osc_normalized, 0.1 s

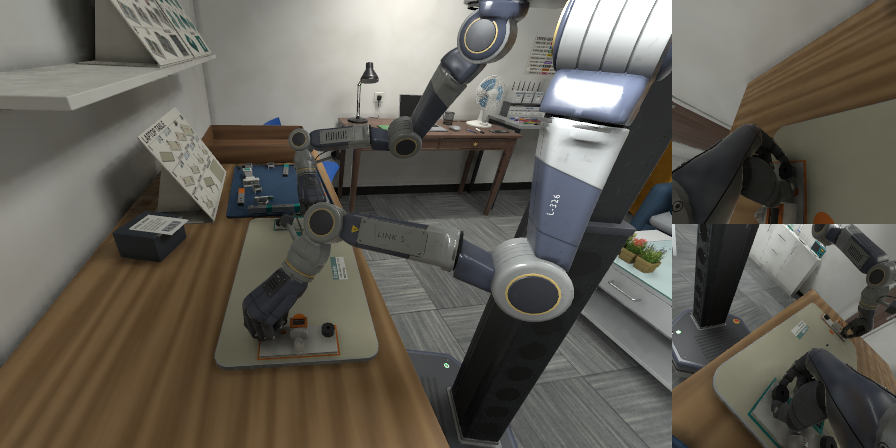R 448 -202 832, 0 -1 -100, -43 90 0, 9, tips 15 29 124, 16 64 124, 7 44 70, -10 40 62, -21 40 56. L 475 222 832, -1 0 -100, -77 -63 1, 9, tips 15 -28 124, 15 -62 125, 6 -44 69, -10 -40 61, -21 -40 55. Base. Camera 339 600 1298, 5 -86 -51, -99 -9 5

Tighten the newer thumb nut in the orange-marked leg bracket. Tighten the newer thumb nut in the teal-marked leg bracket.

[-0.002, 0.006, 0.001, -0.003, 0.004, -0.221, 1.00, 0.000, 0.000, 0.000, -0.003, -0.012, -0.003, 0.000, 0.000, -0.010, 0.000, 0.000, -0.009, -0.005, -0.005, -0.007, 0.000, -0.001, 0.005, 0.003, -0.002, -0.227, 1.00, -0.003, 0.013, 0.007, -0.002, -0.013, 0.006, 0.000, 0.000, -0.006, 0.000, 0.000, 0.000, 0.000, -0.003, -0.008, 0.000, 0.000, 0.000]
